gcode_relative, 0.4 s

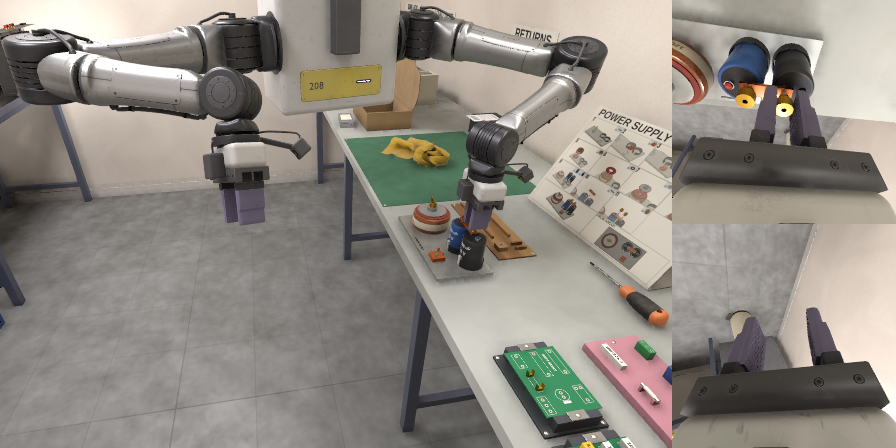R 485 -329 1110, 40 -8 -91, 90 24 37, 46. L 446 159 968, -1 0 -100, 96 -26 -1, 18. Base. Camera 1048 -411 1429, -79 33 -52, 38 92 0

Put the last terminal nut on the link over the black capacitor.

T2 G91 G1 X-0.1 Y0.2 Z-3.2 A0.0 B0.0 C0.0 S10.0
